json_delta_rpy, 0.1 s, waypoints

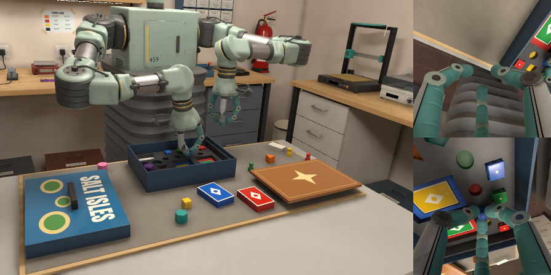R 375 -55 59, -8 21 -97, -60 77 22, 10, tips 0 -13 146, 11 6 146, -12 7 146. L 336 105 124, 1 0 -100, 74 -67 1, 32, tips 0 24 147, 20 -12 147, -21 -12 147. Base. Camera 1250 -615 501, -76 54 -36, 56 82 6

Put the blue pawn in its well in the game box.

{"right": {"position": {"x": -0.2, "y": 0.2, "z": 0.4}, "rotation": {"roll": -0.2, "pitch": -0.3, "yaw": 0.0}, "grip": 0.05, "thumb": {"thumb_x": 0.0, "thumb_y": 1.3, "thumb_z": -0.2}, "index": {"index_x": 0.0, "index_y": 1.0, "index_z": 0.0}, "middle": {"middle_x": 0.0, "middle_y": 0.0, "middle_z": 1.0}}, "left": {"position": {"x": 7.0, "y": 19.6, "z": -1.1}, "rotation": {"roll": -0.3, "pitch": 0.0, "yaw": 0.0}, "grip": 0.33, "thumb": {"thumb_x": 0.0, "thumb_y": 8.0, "thumb_z": 0.0}, "index": {"index_x": 7.0, "index_y": -4.0, "index_z": 0.0}, "middle": {"middle_x": -6.0, "middle_y": -4.0, "middle_z": 0.0}}, "base": {"forward": 0.1, "left": 0.2, "turn_left": 0.0}}
